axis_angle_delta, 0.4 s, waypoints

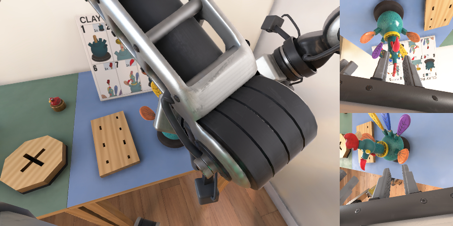R 407 -48 201, 7 56 -82, 69 -62 -36, 23. L 320 44 215, 61 31 -73, -17 95 26, 27. Base. Head 13 50. Camera 115 18 467, 62 15 -77, 23 -97 0

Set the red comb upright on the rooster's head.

left position: 5.4 1.5 3.5; rotation: -0.99 0.08 0.15 10.3
base: 0.0 0.0 0.0
